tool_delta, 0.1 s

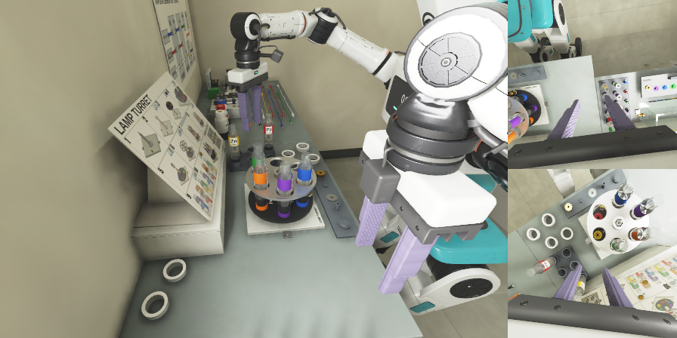R -22 319 695, 1 100 0, -56 0 -83, 52. L 154 301 198, 0 100 0, 8 0 -100, 60. Base. Camera 547, -3 58 81, 100 5 0

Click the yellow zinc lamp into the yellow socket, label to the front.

R453487505500499531500 L500500500 B500500500
